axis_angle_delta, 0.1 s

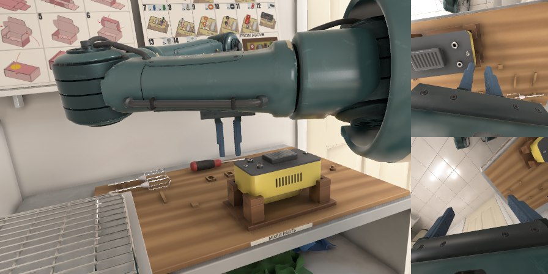R 416 -27 1236, 0 0 -100, 0 100 0, 110. L 303 409 1033, -8 -1 -100, -15 99 0, 22. Base. Camera -270 352 1213, 95 18 -25, 16 -98 -9

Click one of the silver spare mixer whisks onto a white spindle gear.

left position: 1.1 2.1 -0.4; rotation: -0.04 0.11 0.99 21.7
base: 0.0 0.0 0.0
